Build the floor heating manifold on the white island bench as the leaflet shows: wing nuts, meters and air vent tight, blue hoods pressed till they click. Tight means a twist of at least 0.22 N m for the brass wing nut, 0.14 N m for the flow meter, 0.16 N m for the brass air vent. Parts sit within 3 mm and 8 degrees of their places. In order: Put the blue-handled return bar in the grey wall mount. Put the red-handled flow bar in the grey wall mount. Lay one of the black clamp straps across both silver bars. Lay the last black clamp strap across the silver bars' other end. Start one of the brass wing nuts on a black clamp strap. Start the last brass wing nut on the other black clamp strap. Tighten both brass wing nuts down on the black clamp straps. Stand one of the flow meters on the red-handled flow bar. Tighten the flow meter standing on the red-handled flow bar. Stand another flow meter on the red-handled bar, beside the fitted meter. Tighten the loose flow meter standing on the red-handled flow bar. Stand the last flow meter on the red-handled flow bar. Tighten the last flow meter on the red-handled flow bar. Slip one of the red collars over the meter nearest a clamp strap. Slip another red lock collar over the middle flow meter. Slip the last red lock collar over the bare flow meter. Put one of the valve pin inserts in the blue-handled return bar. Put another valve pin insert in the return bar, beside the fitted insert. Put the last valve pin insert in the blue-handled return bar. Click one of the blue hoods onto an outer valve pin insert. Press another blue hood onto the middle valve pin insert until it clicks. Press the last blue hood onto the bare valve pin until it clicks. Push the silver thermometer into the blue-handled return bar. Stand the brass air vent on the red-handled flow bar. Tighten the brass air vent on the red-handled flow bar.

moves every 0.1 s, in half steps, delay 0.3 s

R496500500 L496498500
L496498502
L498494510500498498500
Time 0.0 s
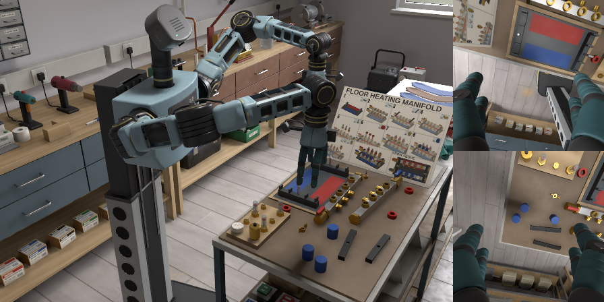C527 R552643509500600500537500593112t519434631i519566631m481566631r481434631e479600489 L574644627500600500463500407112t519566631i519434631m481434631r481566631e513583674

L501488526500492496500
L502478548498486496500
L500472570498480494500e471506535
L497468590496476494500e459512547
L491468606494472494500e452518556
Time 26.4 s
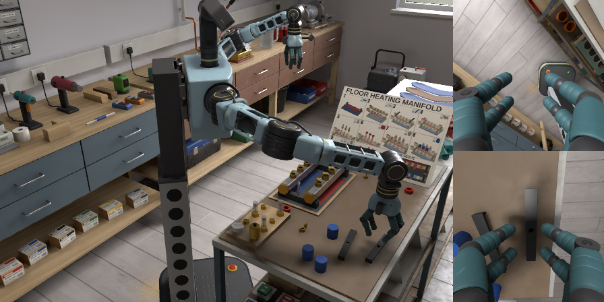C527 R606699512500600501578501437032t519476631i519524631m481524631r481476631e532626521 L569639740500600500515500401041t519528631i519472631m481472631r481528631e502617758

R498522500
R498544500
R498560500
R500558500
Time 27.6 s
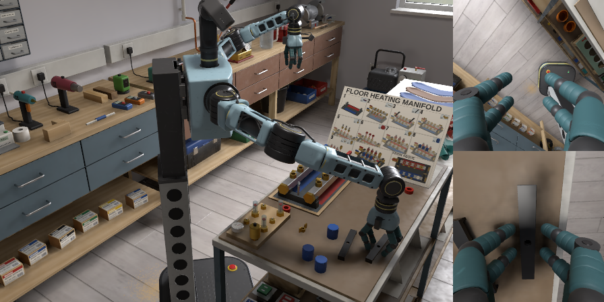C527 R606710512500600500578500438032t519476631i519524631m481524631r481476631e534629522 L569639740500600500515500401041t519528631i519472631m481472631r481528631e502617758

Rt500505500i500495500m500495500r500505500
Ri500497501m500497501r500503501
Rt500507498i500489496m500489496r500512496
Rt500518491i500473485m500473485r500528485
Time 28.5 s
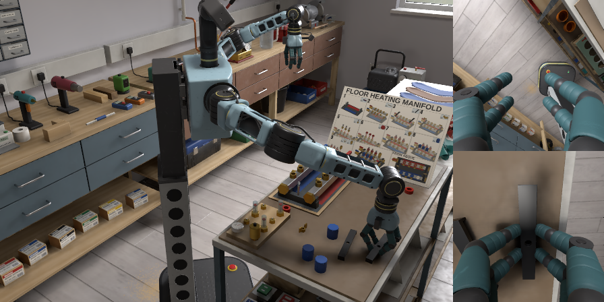C527 R606710512500600500578500438013t519485629i519515630m481515630r481485630e534629522 L569639740500600500515500401041t519528631i519472631m481472631r481528631e502617758

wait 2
R495478530500512500500
R490456564500524500500
R485440609500540500500
R480436641500552500500
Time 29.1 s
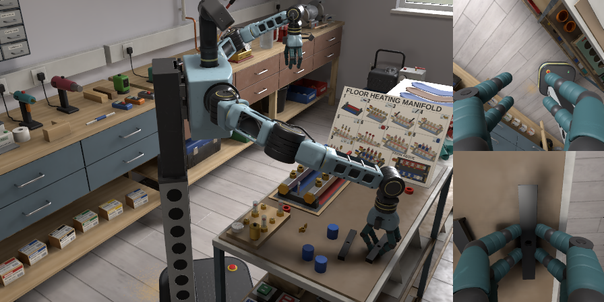C527 R606710512500600500578500437013t519485629i519515630m481515630r481485630e534629522 L569639740500600500515500401041t519528631i519472631m481472631r481528631e502617758

R477440665500562502500
R478444675500568502500e514476512
R478450681500570502500e529474521
R476454681500570502500e541474531
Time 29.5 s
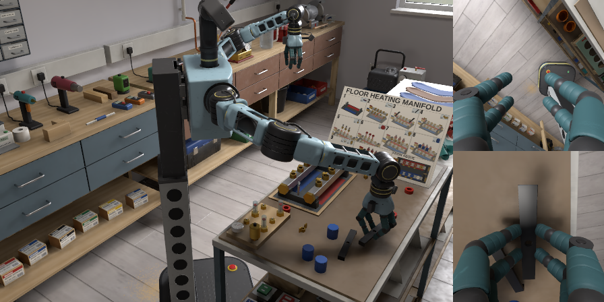C527 R604702528501600499563499422013t519485629i519515630m481515630r481485630e530626520 L569639740500600500515500401041t519528631i519472631m481472631r481528631e502617758

R474458683500570502500e553476542
R474462683500570502500e562476554
R474466685502570502500
R476470685502570502500
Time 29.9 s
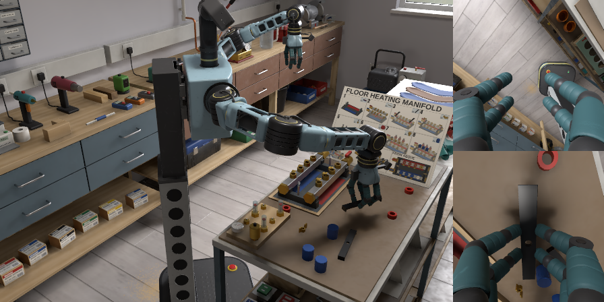C527 R601694556500600499530499405013t519485629i519515630m481515630r481485630e536622524 L569639740500600500515500401041t519528631i519472631m481472631r481528631e502617758

R476474685500570502500
R474478685500570502500
R474486685500570500500e572480620
R476494681500568500500e562484624
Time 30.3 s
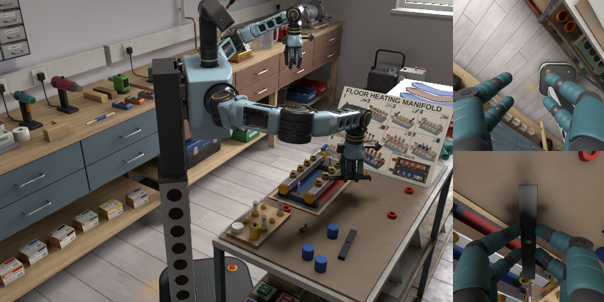C527 R598689585499600499492499400013t519485629i519515630m481515630r481485630e547618535 L569639740500600500515500401041t519528631i519472631m481472631r481528631e502617758

R479506657500560500500
R482518625502548500500
R486518576502530500500
R493512538
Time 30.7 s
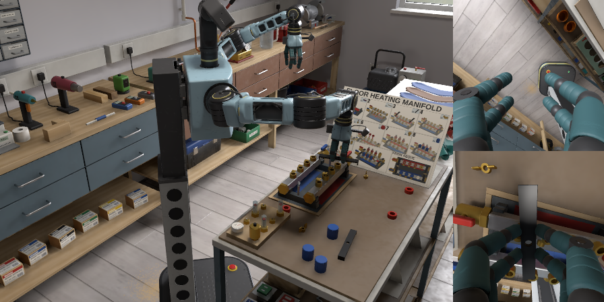C527 R595687614498600499455498410013t519485629i519515630m481515630r481485630e557616553 L569639740500600500515500401041t519528631i519472631m481472631r481528631e502617758

R496504512
hold
hold
hold
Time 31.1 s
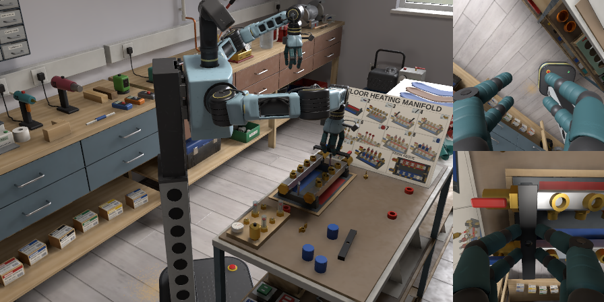C527 R593689627497600499441498419013t519485629i519515630m481515630r481485630e560617561 L569639740500600500515500401041t519528631i519472631m481472631r481528631e502617758

R500506498500502500500
R500512496498502500500
R500520496
R500520496
R498516498
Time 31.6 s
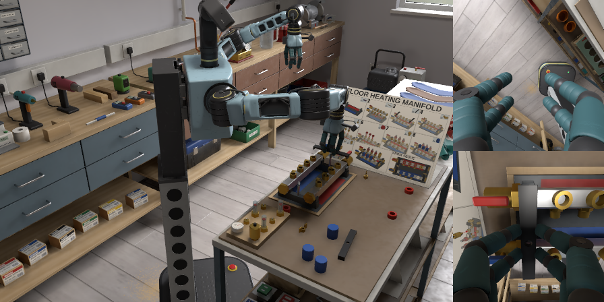C527 R593690628497600499440498420013t519485629i519515630m481515630r481485630e560617562 L569639740500600500515500401041t519528631i519472631m481472631r481528631e502617758

R498508498500500500500t500522489i500464475m500464475
hold
hold
hold
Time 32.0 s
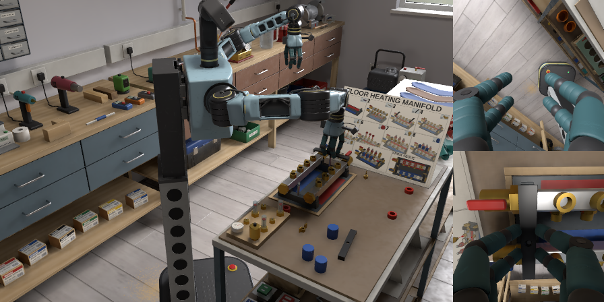C527 R593693627497600498440497420013t519485629i519515630m481515630r481485630e560619562 L569639740500600500515500401041t519528631i519472631m481472631r481528631e502617758

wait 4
R498516496
R498530496t500517492i500471483m500471483r500529483
R498530496t500506498i500489496m500489496r500511496
Rt500499500i500501500m500501500r500499500
R498508498500500500500t500497500i500503500m500503500r500497500
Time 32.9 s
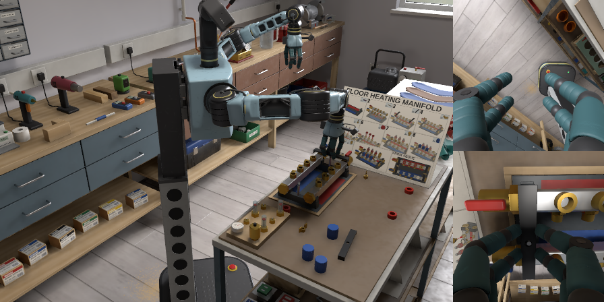C527 R593694627497600498440497420013t519485629i519515630m481515630r481485630e560620562 L569639740500600500515500401041t519528631i519472631m481472631r481528631e502617758

R498502498t500497500i500503500m500503500r500497500
hold
hold
Ri500502500m500502500r500498500
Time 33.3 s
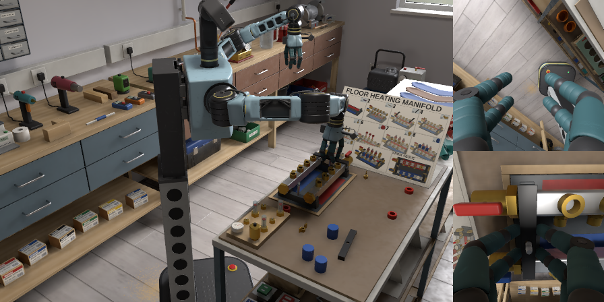C527 R593697627497600498440497420019t519482629i519517630m481517630r481483630e561621563 L569639740500600500515500401041t519528631i519472631m481472631r481528631e502617758

Rt500498501i500503501m500503501r500497501
Rt500497502i500503501
Ri500503501m500503501
Rm500502500r500498500
Rt500499500
Rr500499500
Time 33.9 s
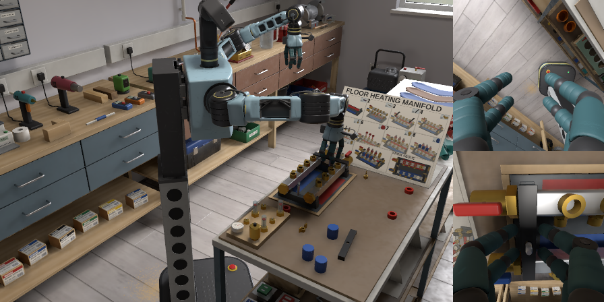C527 R593697627497600498440497420028t519478631i519522631m481522631r481478631e561621563 L569639740500600500515500401041t519528631i519472631m481472631r481528631e502617758

hold
R498480494t500498500i500502500m500502500r500498500 L501498476e506490496
R498448488500496500500 L506498438e516476489
R495428460500484500500 L511496402e529466481
R491426412502464500500 L514496383e541470475
R486444370502446500500 L511496398e537478477
R483464342502434500500 L508498432
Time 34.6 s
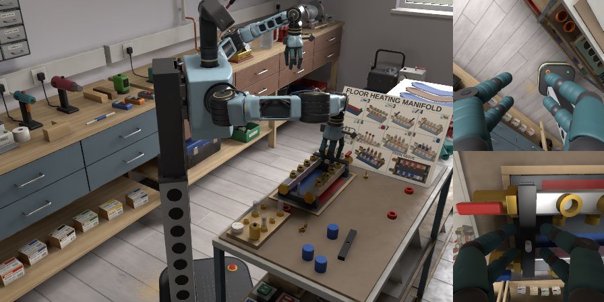C527 R593693626497600498441497419031t519476631i519523631m481524631r481476631e560618560 L570639736500600500515500401041t519528631i519472631m481472631r481528631e503614757

R481484331502428502500 L501498466
R479498329502426502500
R481506329502426502500
R479514329500426500500
